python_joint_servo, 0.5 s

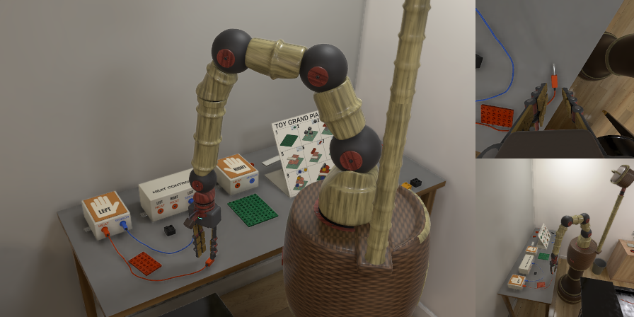R joints 11 26 50 96 0 8 98, 451 -83 65, 0 0 -100, -94 34 0, 33. Torso joints 400. Base. Camera 137 1182 1207, 14 -84 -52, -99 -16 0
arm.servo_j([0.198, 0.450, 0.872, 1.673, 0.008, 0.147, 1.712])
arm.gripper.move(0.033)
torso.move(0.400)
base.move(0.000, 0.000, 0.000)

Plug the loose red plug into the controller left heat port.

arm.servo_j([0.200, 0.537, 0.891, 1.609, 0.009, 0.106, 1.714])
